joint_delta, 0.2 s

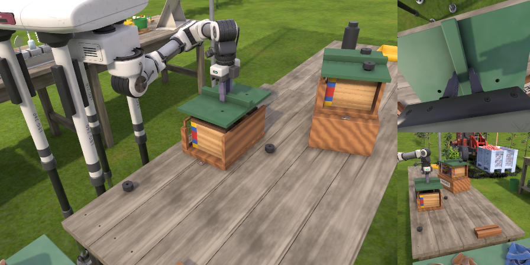R joints -79 102 66 126 66 102 143, 577 81 205, 0 1 -100, 27 96 1, 24. Torso joints 571. Base. Camera 905 -844 672, -36 77 -53, 91 40 -5

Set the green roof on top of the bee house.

R498494506510507495496476 B500500500
